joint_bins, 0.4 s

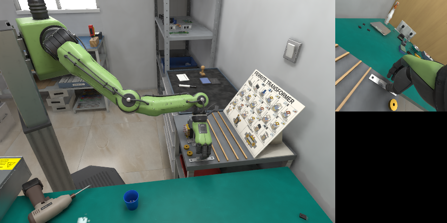R joints 29 45 52 -96 91, 410 -644 891, -7 1 -100, -49 -87 2, 16, tips 15 31 124, 24 62 125, 6 63 125, -10 40 66. Torso joints 757. Base. Camera -88 -1077 1519, 50 68 -54, 80 -60 -1

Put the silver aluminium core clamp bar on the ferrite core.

122 125 126 142 137 44 128 128 128 128 128 128 128 128 128 128 128 128 128 128 128 128
